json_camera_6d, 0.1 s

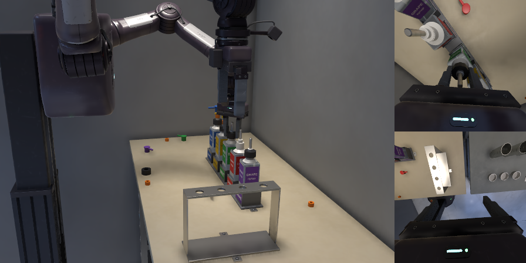R 70 -61 826, -1 95 30, 22 29 -93, 110. L 132 9 1485, -1 96 30, -87 -15 47, 38. Base. Camera 634, 1 -96 -29
{"right": {"position": [0.070, -0.061, 0.826], "rotation": [0.976, -0.056, 0.209, 0.216, 0.292, -0.932], "gripper": 0.110}, "left": {"position": [0.132, 0.009, 1.485], "rotation": [-0.496, 0.254, -0.830, -0.868, -0.152, 0.472], "gripper": 0.038}, "base": [0.000, 0.000, 0.000]}

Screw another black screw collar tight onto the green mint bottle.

{"right": {"position": [0.071, -0.061, 0.826], "rotation": [0.976, -0.056, 0.209, 0.216, 0.291, -0.932], "gripper": 0.110}, "left": {"position": [0.132, 0.011, 1.486], "rotation": [-0.491, 0.256, -0.833, -0.871, -0.151, 0.467], "gripper": 0.053}, "base": [0.000, 0.000, 0.000]}
